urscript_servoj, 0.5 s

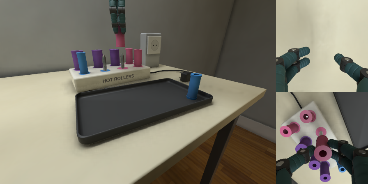R joints 114 67 -66 86 99 -102 -104, 565 -237 973, -1 0 -100, -86 50 1, 22, tips 0 -20 145, 12 18 146, -12 19 146. L joints 92 82 -43 115 -79 103 57, 454 269 950, 0 -2 -100, 100 0 0, 46, tips 0 32 146, 12 -31 147, -12 -31 147. Torso joints 384. Base. Head -33 24. Camera 173 -50 942, 77 -50 -41, -55 -84 0
servoj([1.9853, 1.1731, -1.1586, 1.4939, 1.7270, -1.7794, -1.8166]) # right
rq_move(210) # right
set_thumb([0.000, -0.020, 0.145]) # right
set_index([0.012, 0.018, 0.146]) # right
set_middle([-0.012, 0.019, 0.146]) # right
servoj([1.5981, 1.4236, -0.7522, 1.9989, -1.3789, 1.8026, 0.9943]) # left
rq_move(162) # left
set_thumb([0.000, 0.032, 0.146]) # left
set_index([0.012, -0.031, 0.147]) # left
set_middle([-0.012, -0.031, 0.147]) # left
set_torso([0.384])
set_base([0.000, 0.000, 0.0000])
set_head([-0.5767, 0.4179])

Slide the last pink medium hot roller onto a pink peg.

servoj([1.9582, 1.1767, -1.1622, 1.4966, 1.7090, -1.7549, -1.8286]) # right
rq_move(239) # right
set_thumb([0.000, -0.013, 0.143]) # right
set_index([0.012, 0.013, 0.145]) # right
set_middle([-0.012, 0.015, 0.145]) # right
set_base([0.000, 0.000, -0.0001])
